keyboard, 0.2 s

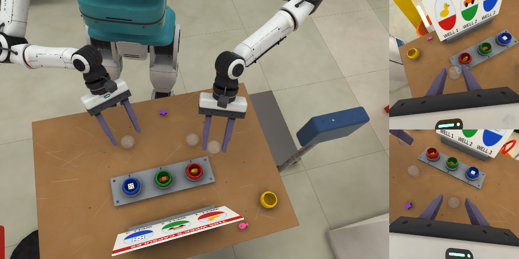R -140 865 369, 34 81 -48, -82 0 -58, 71. L 136 829 326, -4 84 -54, -100 0 8, 49. Base. Camera 925, 8 91 41, 100 -9 0

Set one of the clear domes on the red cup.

L> a28 f7 s32 x3
